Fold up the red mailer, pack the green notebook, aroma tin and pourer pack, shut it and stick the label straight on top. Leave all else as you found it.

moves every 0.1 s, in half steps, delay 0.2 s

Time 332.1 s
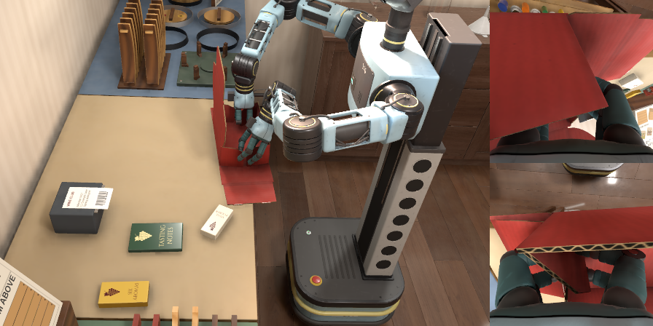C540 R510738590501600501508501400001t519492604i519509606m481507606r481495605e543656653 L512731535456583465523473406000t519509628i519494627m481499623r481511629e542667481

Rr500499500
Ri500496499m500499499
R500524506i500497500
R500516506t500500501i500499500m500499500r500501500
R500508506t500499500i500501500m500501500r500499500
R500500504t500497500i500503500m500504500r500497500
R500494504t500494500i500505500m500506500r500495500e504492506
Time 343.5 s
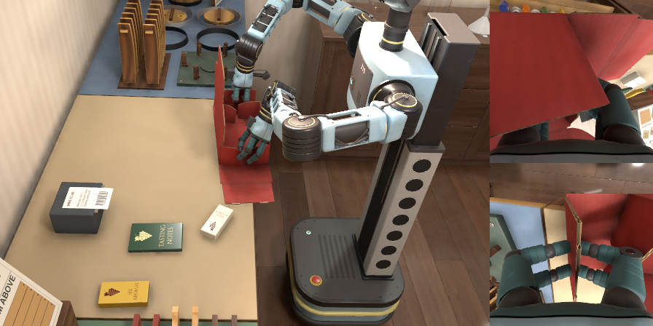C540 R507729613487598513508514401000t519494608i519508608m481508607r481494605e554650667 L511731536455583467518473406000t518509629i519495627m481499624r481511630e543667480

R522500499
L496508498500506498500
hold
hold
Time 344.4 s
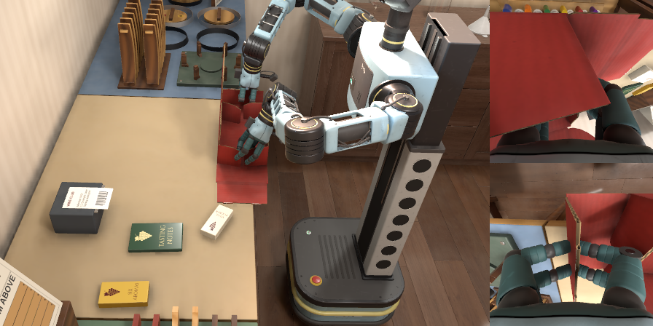C540 R512729613488598514500514401000t519493608i519508608m481509608r481494605e555650668 L510731536452583471511473404000t518509629i519495627m481499624r481511630e544666478

Rt500489500i500511500m500510500r500489501
Rt500488501i500513500m500511501r500487502
Rt500491501i500509501m500507501r500490503 Lt500493497i500512493r500482490
Rt500497501r500495502
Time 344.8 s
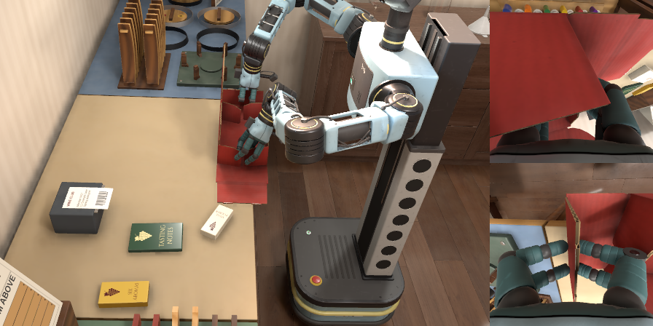C540 R512729613488598514500514401016t519484608i519516608m481517608r481486607e555650668 L510731536452583471511473404000t518509629i519495627m481499624r481511630e544666478

hold
hold
L498506498
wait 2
R506464494498500500500t500491504i500508504m500509504r500491504
R514432489494502500500t500494501i500505501m500505501r500494501
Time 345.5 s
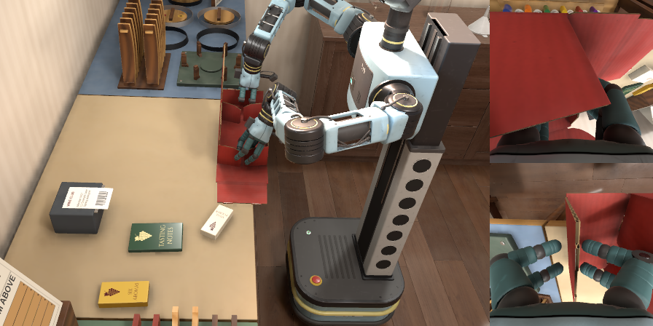C540 R512729613488598514500514401023t519481609i519520609m481520609r481481609e555650668 L510731536453583471511473404000t518509629i519495627m481499624r481512629e544666478

R526422491480504499500t500485509i500516510m500517510r500483510e539480532
R538434494464508496500t500481517i500521520m500521520r500479520
R548452500450510494500t500469519i500531519m500531519r500469519
R554466504440512495500
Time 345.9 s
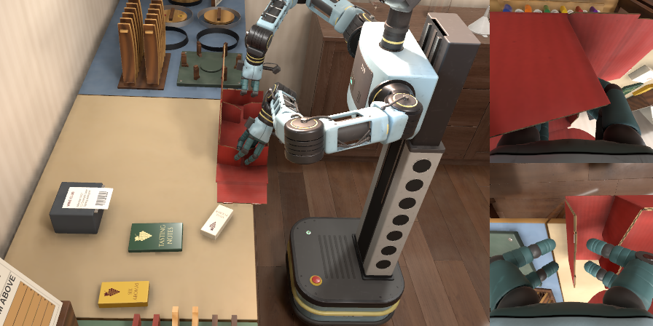C540 R515719611488599508499508400043t519470615i519529615m481529614r481471615e557648670 L510731536453583471511473404000t518509629i519495627m481499624r481511629e544666478

R558472505434512495500t500486504
R558478503430512493500m500506501
R558488499430510495500
R556500496430508497500
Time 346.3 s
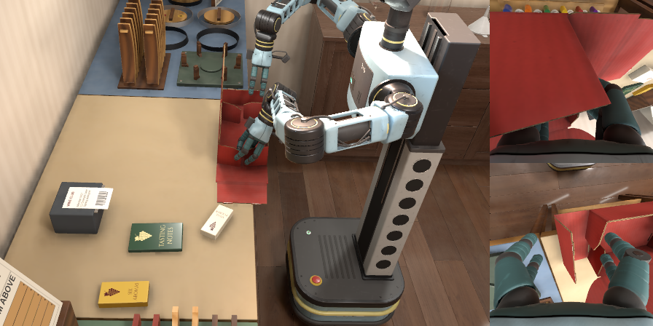C540 R524713611490595472492471405098t519443631i519557631m481557631r481443631e577656686 L510731536453583471511473404000t518509629i519495627m481499624r481512629e544666478

R550518490428506501500
R547534486428504503500
R543548480428502507500 Lm500504500
R539558478432502509500
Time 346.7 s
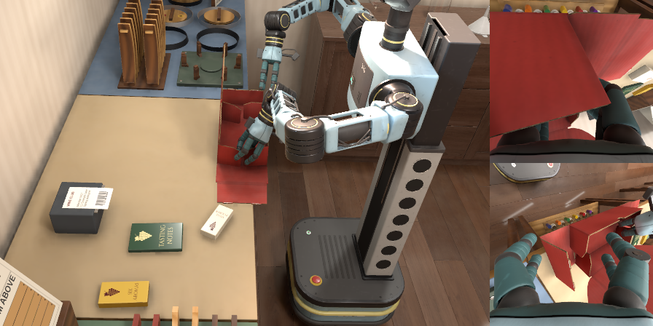C540 R533715609490577437489436424099t519443631i519557631m481557631r481443631e597666692 L510731536453583471511473404000t518509629i519495627m481499624r481512629e544666478

R531566481442502510500
R521572485456504508500
R506568492472504507500
R488558497
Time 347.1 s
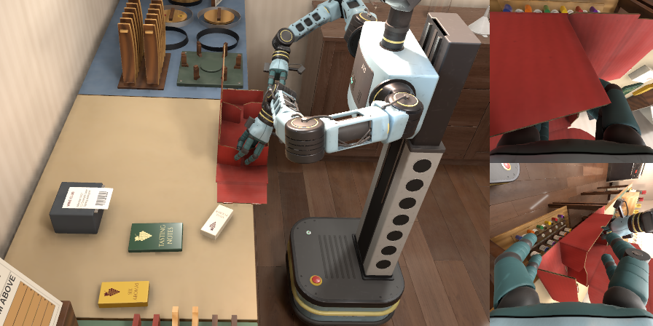C540 R538724605487551415491414450099t519443631i519557631m481557631r481443631e605670692 L510731536453583471511473404000t518509629i519495627m481499624r481512629e544666478

R466538499
R452520498500500500500
R444506498e440496491
R442500499e448500490
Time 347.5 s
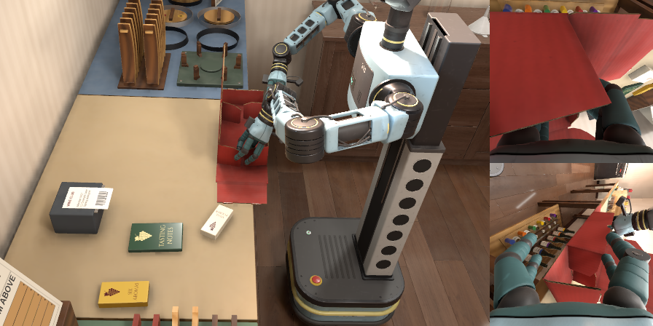C540 R535731605485545412492411456099t519443631i519557631m481557631r481443631e598669692 L510731536453583471511473404000t518509629i519495627m481499624r481512629e544666478

R458498498e466502491
Re482504495 Lm500505498
hold
hold
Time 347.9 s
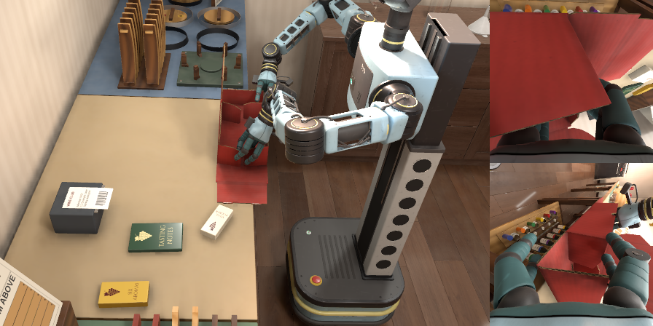C540 R527731605485545412492411455099t519443631i519557631m481557631r481443631e591669691 L510731536453583471511473404000t518509629i519495627m481499624r481512629e544666478

R500500498
hold
hold
R502478496506492500500t500497500i500503500m500503500r500497500
R502460494512486499500t500495500i500505500m500505500r500495500
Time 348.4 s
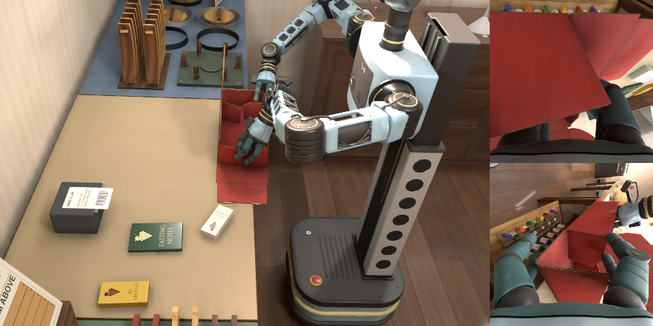C540 R527731605485545412492411455099t519443631i519557631m481557631r481443631e591669691 L510731536453583471511473404000t518509629i519495627m481499624r481512629e544666478

R497448488520480497500m500505500r500495500
R493448480528478497500t500497500i500504500r500496500
R483454471534478499500i500502500m500502500
R474460463540482498500t500501500i500499500m500499500r500502501
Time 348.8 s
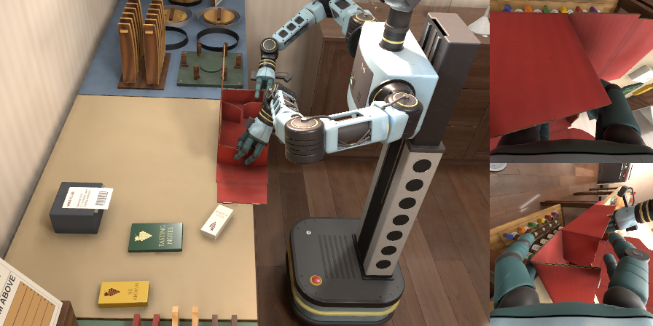C540 R527726604492551414495414449108t519438631i519562631m481562631r481437631e589668690 L510731536453583471511473404000t518509629i519495627m481499624r481512629e544666478

R466466455542490498500
R462472454542496500500i500498501m500498501r500504502
R470482463530498501500t500505502i500493502m500493502r500509503 L500506498
Rt500506502i500492502m500492502
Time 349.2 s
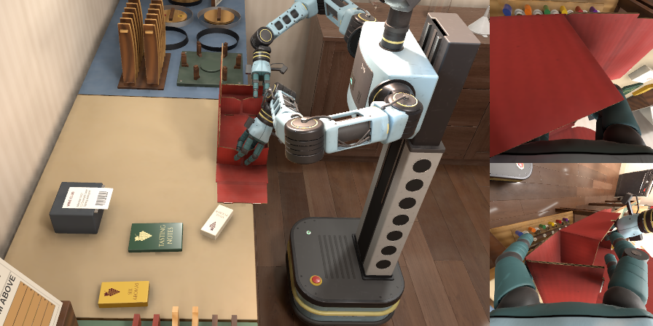C540 R524720600500566425499425434108t519438631i519562631m481562631r481436630e581664688 L510731536453583471511473404000t518509629i519495627m481499624r481512629e544666478

R493496488t500504502i500495502m500495502r500505502
Ri500499500m500499500r500501500
Rt500499500i500503500m500502500r500498499 Lt500491496i500510495r500482491
Ri500503499r500497499
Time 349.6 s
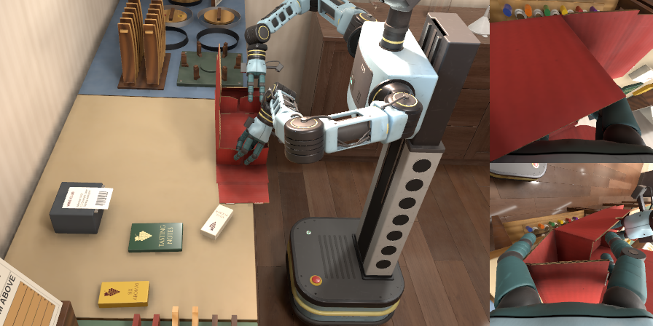C540 R520718596500576434500434424098t519441632i519556633m481556633r481442633e573661684 L510731536453583471511473404000t518510629i519495626m481499624r481512629e544666478

R502502494504496500500i500501500m500501500r500499500
R504504490514490501500t500501500i500498500m500499500r500501500
R505508482522488501500t500499501i500500501m500501501r500499501
R505510470526492501500e453470468
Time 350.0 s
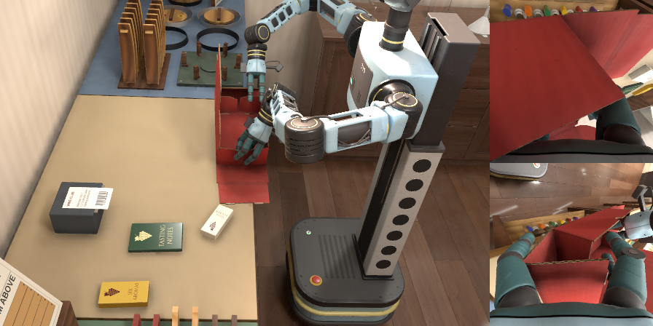C540 R520718596501577436501436423102t519439632i519558633m481557633r481440632e572660684 L510731536453583471511473404000t519509629i519495626m481499624r481512629e544666478

R502510464524496501500r500499501
R500508460520498501500
R498506462514498501500i500502499m500502499r500501500
R498504464t500504501i500496501m500496501r500507502
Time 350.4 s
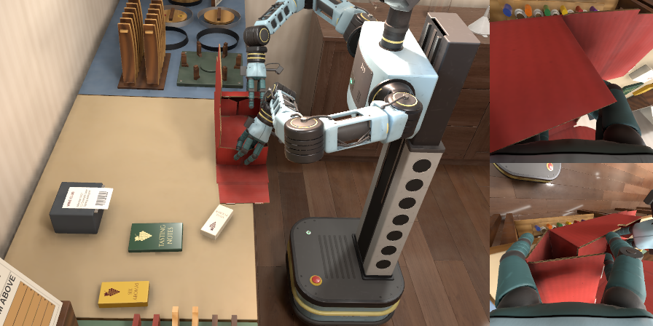C540 R521720592503584446504446416104t519438632i519558633m481558634r481438633e567657680 L510731536453583471511473404000t519509629i519495627m481499624r481511629e544666478

R497502470
R497502476i500495501
R497502482t500504501i500496501m500496501r500507502
R497500488t500505501i500495501m500495501r500509502
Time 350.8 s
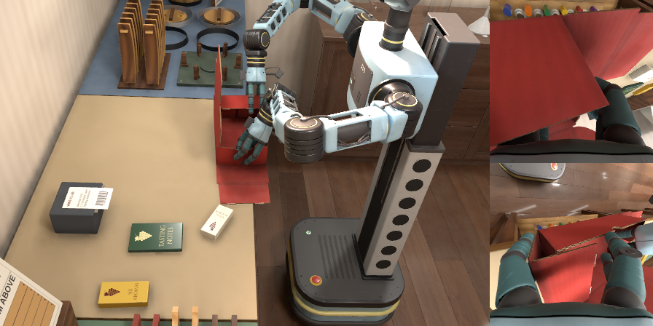C540 R520721588503587451505451413101t519439633i519556634m481556634r481440633e561654676 L510731536452583471511473404000t519509629i519495627m481499624r481511629e544666478

hold
R500500494t500505501
hold
Ri500495500
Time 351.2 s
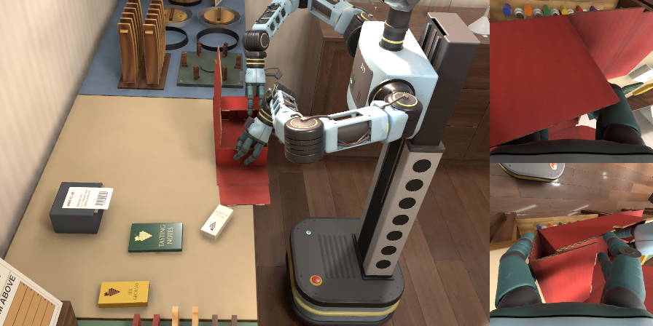C540 R520721586503587451505451413098t519440632i519554634m481551635r481441633e560654674 L510731536452583471511473404000t518509629i519495627m481498624r481511629e544666478

R500500494498502500500
R496500494500514500500
R490502492504526500500 Lm500507498r500483492
R489506488514528499500t500506501i500496500m500497499r500509501e483474477
R491510486524520499500t500508502i500495501m500495500r500509502
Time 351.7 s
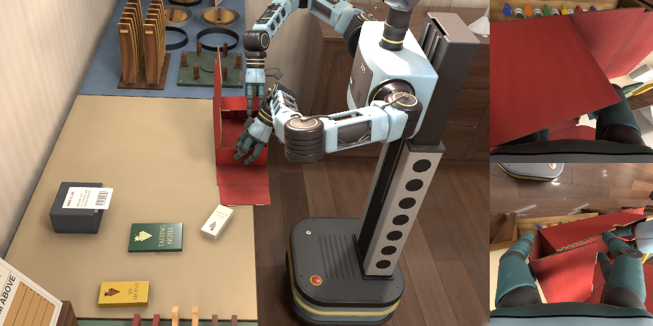C540 R519721586501587451501451413096t519440632i519552634m481551635r481442633e560654674 L510731536452583471511473404000t518509629i519495627m481498624r481511629e544666478

R495512484530510499500t500510502i500494501m500494500r500509501
R497512486530504499500t499511502i500492501m500492500r500509501
R501506488522490499500t499512501i500492500m500491500r500510500
R504502492512478501500t499508501i500496500m500492500r500506500
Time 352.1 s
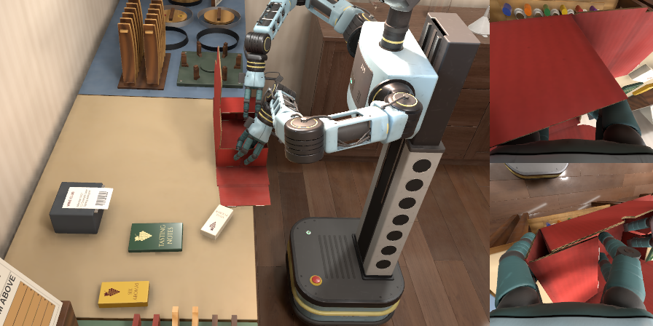C540 R518722585497593462492462408089t519442633i519547635m481549635r481448634e556649670 L510731536452583471511473404000t518509629i519495627m481499625r481512629e544666478

R500500494504468500500t500504500i500503499m500499500r500499499
R492500498502464500500t500499500i500509499m500503500r500496499
R486498501500462500500t500498500i500511498m500506499r500496499
R482498503500462500500t500499499i500507498m500504498r500499499e487510489 Li500510495m500507496
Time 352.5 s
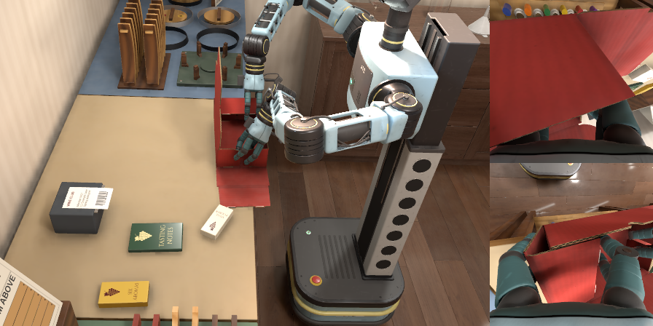C540 R518723584501595469502469405081t518446633i519543635m481547634r481448633e553648665 L510731536452583471511473404000t518509629i519495627m481499625r481512629e544666478

R482500505500462500500i500505498m500504498e487508487
R484500505500464500500t500495499i500510498m500510498r500495499
R488500505500474500500r500494498
R494498502500484500500r500493499
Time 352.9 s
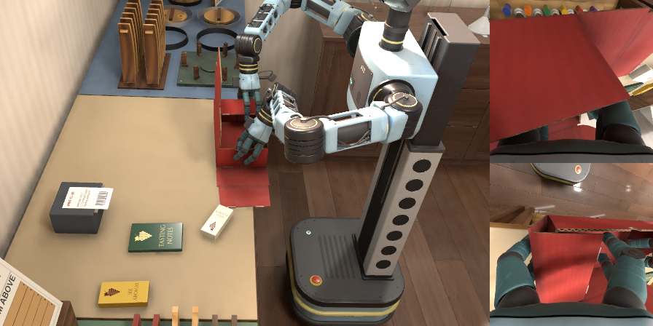C540 R515723585507595470522469407091t519445632i519552633m481552633r481444632e551650664 L510731536452583471511473404000t518509629i519495627m481499624r481512629e544666478

Rr500496499
hold
R502500498
Rr500501500
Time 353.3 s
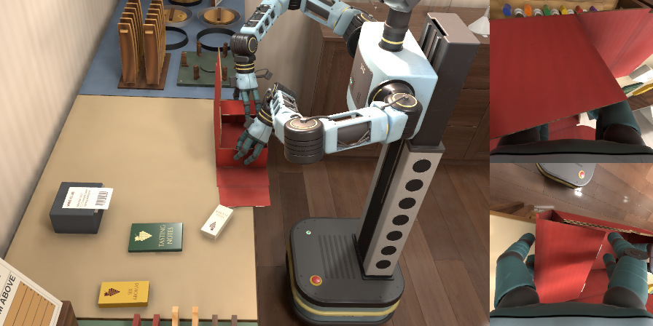C540 R514723586510595471530469410105t519439631i519560632m481560632r481436630e550651663 L510731536452583471511473404000t518509629i519495627m481498624r481511629e544666478

R498496500492506498500t500502501i500496501m500497501r500506502
R492488506476516493500t500510502i500484503m500485503r500519504
R488482509462526492500t500519503i500470503m500471503r500532504
R488478509456530490500t500529501i500455498m500455498r500547499
R492480504460530492500t500521500i500465497m500466497r500540499
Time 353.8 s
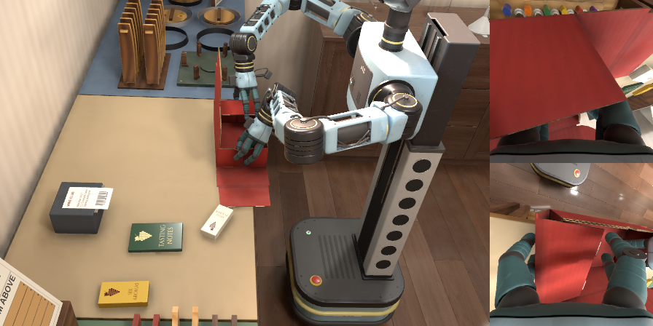C540 R513722586510591461523459412086t519448633i519550634m481549634r481445633e553653667 L510731535452583471511473404000t518509629i519495627m481498624r481511629e544666478

R494484500468528495500t500522498i500466494m500465493r500544494
R498492496478522497500t500511500i500486498m500485498r500530497
R498496496t500502500i500502501m500501501r500518499
R500502496494508500500t500495500i500514501m500513501r500505500
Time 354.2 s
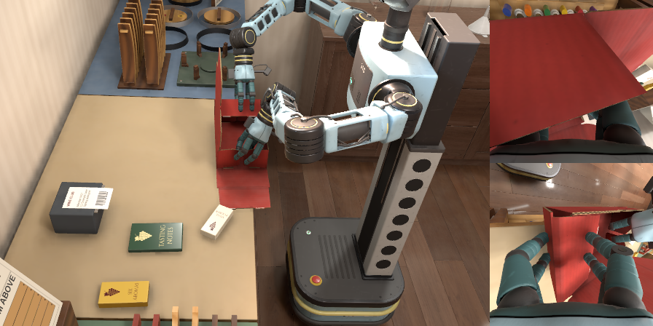C540 R512719587507582444509443418049t519461634i519527633m481526633r481460634e558657673 L510731536453583471511473404000t518509629i519495627m481498624r481512629e544666478

R500506496t500489500i500521501m500519501r500495500 Li500509496m500509496
R502510494t500486499i500525498m500524499r500486498e498498498
R502510496t500492498i500509498m500511498r500496498
R502510500t500502498i500499497m500501497r500503498
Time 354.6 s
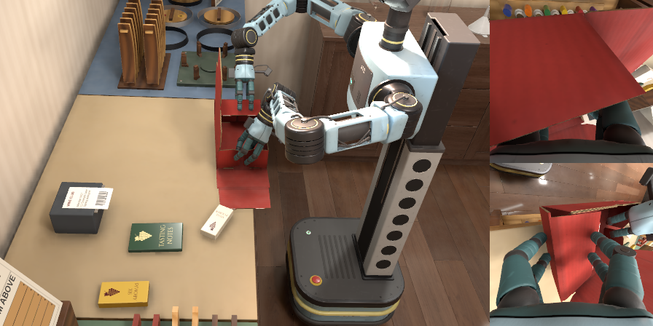C540 R511719587504580440505440420069t519454634i519540635m481538635r481456634e560659675 L510731535453583471511473404000t518509629i519495627m481498624r481512629e544666477

R502510502t500506499i500493499m500494498r500508499
R500510504t500506499i500494499m500494499r500507499
R500510502t500505499i500494499m500494499r500508499
R500510502t500506499i500493499m500494499r500508499
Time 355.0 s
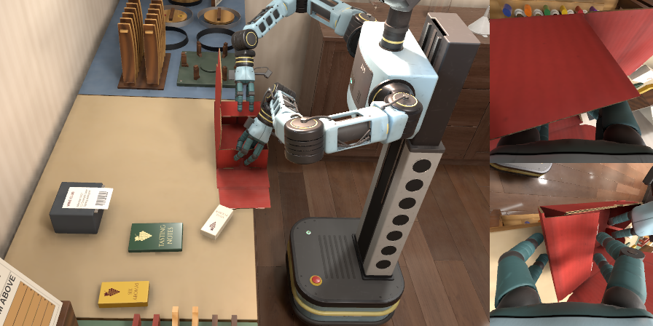C540 R511721587504580440505440420074t519453632i519543632m481543633r481455632e560659675 L510731535453583471511473404000t518509629i519495627m481498625r481512629e544666478

R502510500t500507499i500492499m500493499r500509499
R502510496506498500500t500507500i500493498m500493499r500509499
R503512488520498501500t500504500i500496499m500496500r500506500
R503514482534500503500t500502500
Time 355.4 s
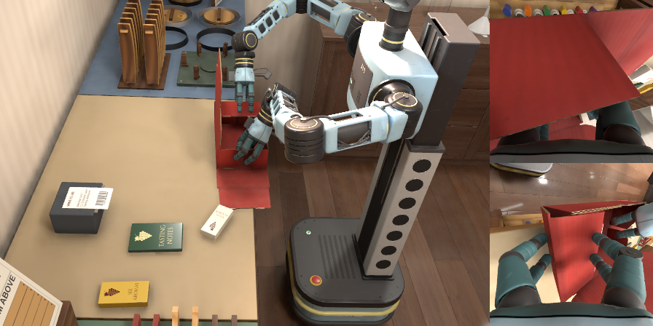C540 R511722588504580441505440420060t519460631i519537631m481537631r481461631e560659675 L510731536453583471511473404000t518509629i519495627m481498625r481512629e544666478

R503518476544500502500i500496499m500497500r500504500e451452440
R503524476554500502500
R503534482564500503500i500499500 Lm500510495
R502536490558500503500m500498500
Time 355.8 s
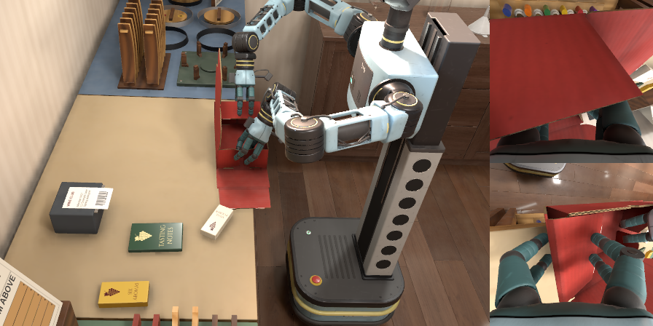C540 R511723587503589454506454411058t519461631i519535630m481536631r481461631e556655671 L510731536453583471511473404000t518509629i519495627m481498625r481512629e544666478

R502532496542500502500
hold
hold
hold
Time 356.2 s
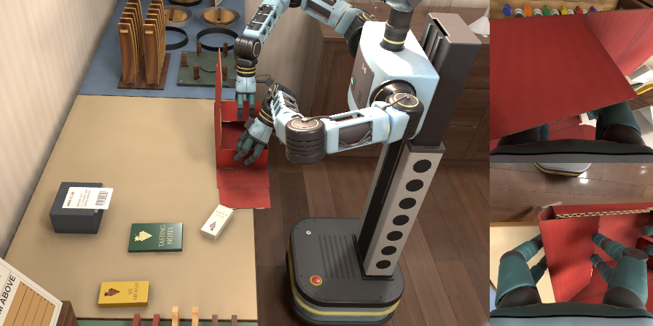C540 R511725585501597477507477403059t519462631i519537629m481538630r481462631e549648660 L510731535452583471511473404000t518509629i519495627m481498625r481512629e544666478

hold
L500506496
L502506490
L501506486
L501504484
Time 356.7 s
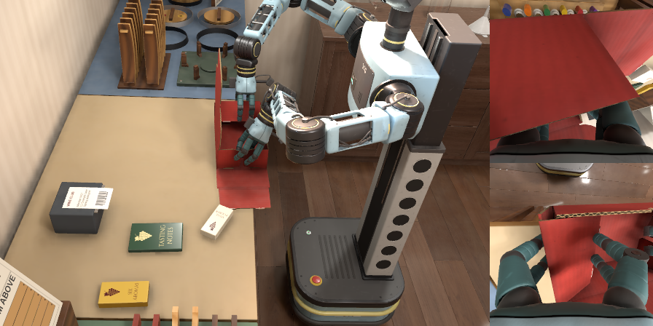C540 R511725585501598478507478403060t519462631i519538629m481539630r481463631e549647659 L510731535452583471511473404000t518509629i519495627m481498625r481512629e544666477

R502524500504500498500 L501504484
R502522498498500498500 L501504486
R502518498494500498500 L500504490
R502514496490500498500 L500504494
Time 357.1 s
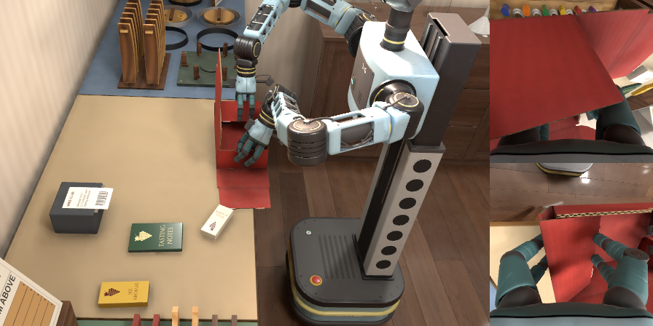C540 R511725585501597477507477403060t519462631i519538629m481539630r481463631e549647659 L510731533452583471511473404000t518509629i519494627m481499625r481512629e545666476

R504508496482500497500
R504502498472500497500 Lm500510494
R502498500468500497500
R502492500466500497500e528528541
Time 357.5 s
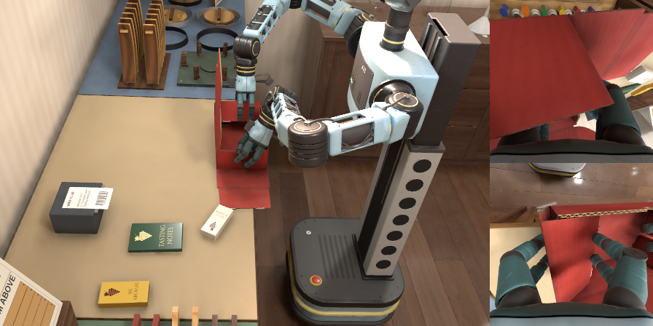C540 R511725585502595469506469405060t519461631i519537629m481538630r481462631e550650663 L510731532452583471510473404000t518509629i519494627m481499624r481512629e545666475

R502492500476500499500m500497500
Rt500503499i500497499m500497499r500506499
Ri500497499
R502498496498500500500
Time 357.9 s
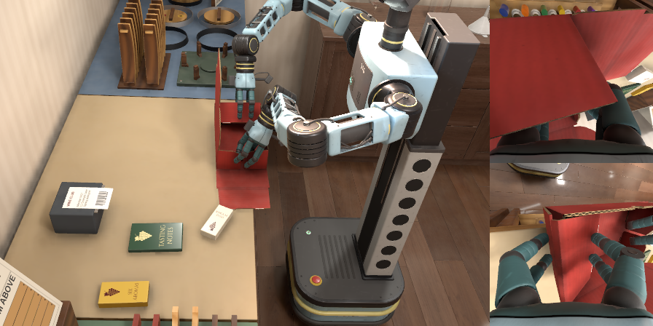C540 R512724585503589454506453412058t519461631i519535630m481536631r481461631e554654669 L510731532453583471510473404000t518509629i519494627m481499624r481512629e545666474

R500500496m500498500
Ri500499499m500499500
Rt500501499
hold
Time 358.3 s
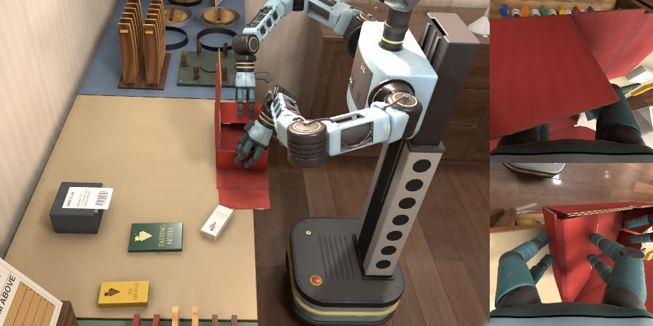C540 R512724585503587452506451413054t519462630i519533629m481534630r481463630e555655670 L510731532453583471510473404000t518509629i519494627m481499624r481512629e545666474

R502500498506500500500
R502504500516500501500m500499499r500504499
R502502502530502503500i500500499
R502496502540500502500r500504499
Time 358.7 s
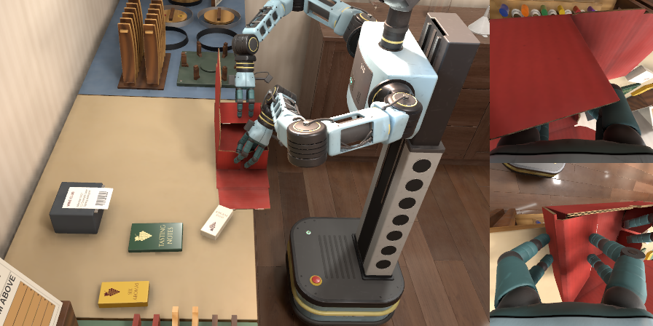C540 R511724585503588452505452413053t519463629i519532628m481533630r481463630e555655670 L510731532453583471510473404000t518509629i519494627m481499624r481512629e545666474

R502490502548500504500t500501499
R502484502554500504500e465442423
R502482498556500504500t500500499i500501499m500500499r500500499 L502506498r500483493
R500482496554500504500r500500499 L502508498
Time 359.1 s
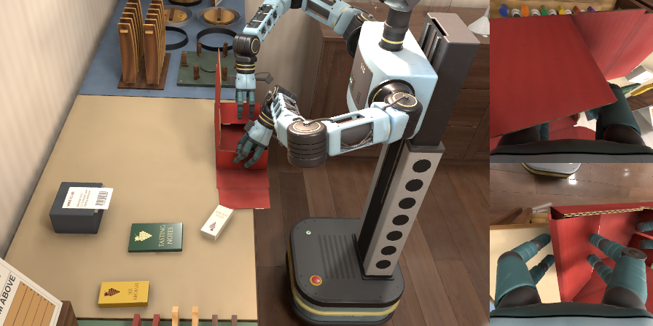C540 R512724586502595469506469405053t519463629i519532628m481533629r481466629e551650664 L510731532453583471511473404000t518509629i519494627m481499624r481512629e545666475

R500484494544500502500 L502510498
R502488492524500503500m500499499r500500499 L502512500
R502490494500500500500t500501499i500498499m500498499r500502499
R502488500476500499500t500502499i500497499m500497499r500503499
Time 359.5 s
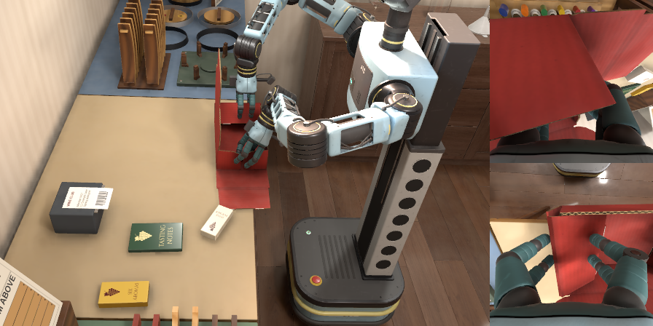C540 R512721586500600500506500400053t519464628i519533627m481534629r481467628e546641649 L510731532452583471511473404000t518509629i519494627m481499624r481512630e545666475

R502490500470500499500t500503499i500496499m500496499r500505499 L502510500
R502494492t500503499i500495499m500495499r500507498
R501498484494500500500t500504499i500495498m500495498r500508498 Lm500508496r500482492
R503502478502500500500i500495498m500495498r500509497
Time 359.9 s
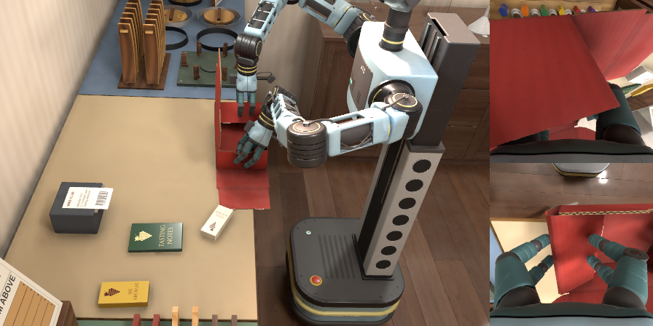C540 R512720586500600491506491401049t519466627i519530626m481531627r481467628e548643655 L510731532452583471511473404000t518509629i519495627m481500623r481512630e545666475

R503504478506500500500t500504498i500495498m500495498r500510497e489492470
R501506482506500500500t500505498i500495498m500495498r500511497
R499504486506500500500t500505498i500495498m500495498r500511497
Rt500505498i500496497m500495497r500512496
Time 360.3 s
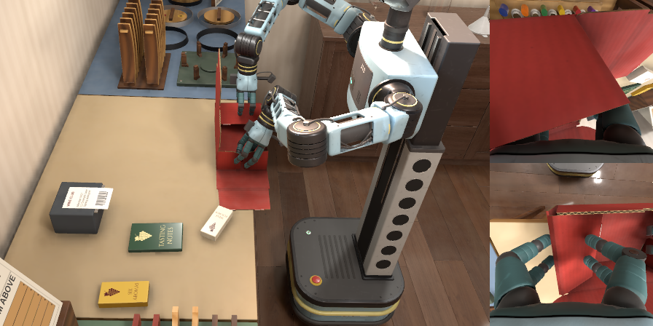C540 R512720584500600491506491401041t519468626i519525624m481525625r481469626e547642652 L510731532452583471511473404000t518509629i519495627m481500623r481512630e545666475

Ri500496497m500495497
Rt500506497i500496497r500513495
Rt500506497m500496498r500513495
Rt500506497i500497498m500496498r500514495
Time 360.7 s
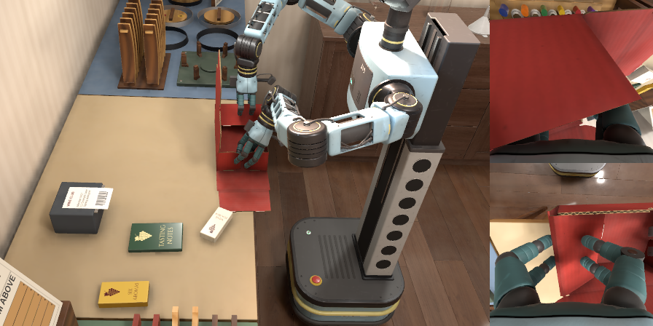C540 R512720583500600493506493400034t519470624i519521621m481521623r481471625e546641650 L510731532453583471511473404000t518509629i519495627m481500623r481512630e545666475

Rt500506497i500497497m500495496r500513494
Rt500508493i500493490m500493489r500516487
Rt500511487i500492486m500492485r500518482
Rt500511484i500495485m500494484r500516480
